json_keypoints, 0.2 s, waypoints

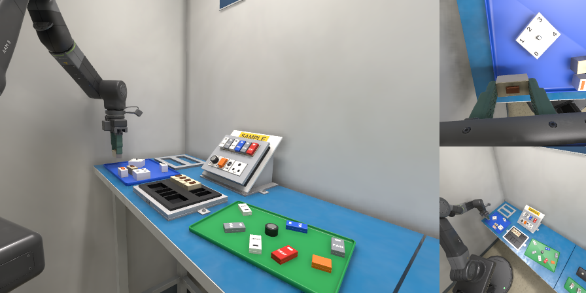R 564 121 70, 0 1 -100, -40 -91 -1, 43. Camera -59 -587 248, 90 40 -17, 41 -91 4
{"arm": {"points": [563.5, 120.1, 190.3, 576.5, 149.6, 70.5, 551.0, 91.9, 70.1]}}

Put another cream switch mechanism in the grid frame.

{"arm": {"points": [552.9, 75.7, 203.6, 560.5, 101.9, 83.7, 545.5, 50.7, 83.5]}}
